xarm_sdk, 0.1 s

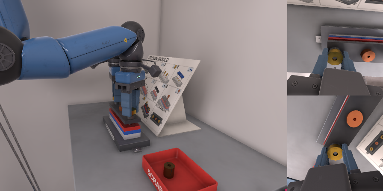R 447 -40 971, 0 0 -100, 78 63 0, 33. L 446 116 970, 0 1 -100, -13 -99 -1, 33. Base. Camera 269 -539 1159, 39 88 -26, 92 -40 3
right.set_servo_cartesian([446.8, -40.4, 970.5, -180.0, 0.1, 128.7])
right.set_gripper_position(297)
left.set_servo_cartesian([446.0, 115.8, 970.1, -179.7, 0.0, -7.2])
left.set_gripper_position(297)
base.move(0.0, 0.0, 0.0)

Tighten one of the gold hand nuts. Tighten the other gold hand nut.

right.set_servo_cartesian([447.2, -39.4, 970.3, -180.2, -0.3, 99.8])
right.set_gripper_position(227)
left.set_servo_cartesian([446.0, 114.8, 969.9, -179.8, 0.2, -36.1])
left.set_gripper_position(226)
base.move(0.0, 0.1, 0.0)
